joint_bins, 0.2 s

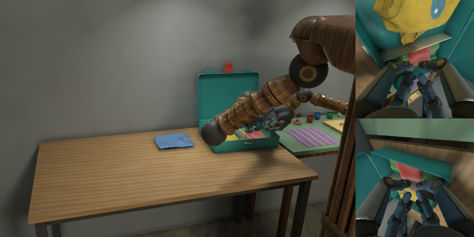R joints 51 44 -92 108 34 -66 -84, 715 -41 113, 48 36 -80, -71 69 -12, 25, tips 0 -27 179, 17 1 178, 0 17 179, -27 0 179. L joints 53 47 -93 107 41 -63 -92, 720 56 113, 45 -41 -79, 78 61 12, 25, tips 0 27 179, 17 0 179, 0 -17 179, -27 0 179. Torso joints 410. Base. Camera -895 1008 872, 89 -28 -37, -29 -96 3

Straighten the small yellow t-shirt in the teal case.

131 129 128 135 129 123 130 32 128 128 128 128 128 128 128 128 128 128 128 128 131 129 128 134 129 123 130 32 128 128 128 128 128 128 128 128 128 128 128 128 128 128 128 128
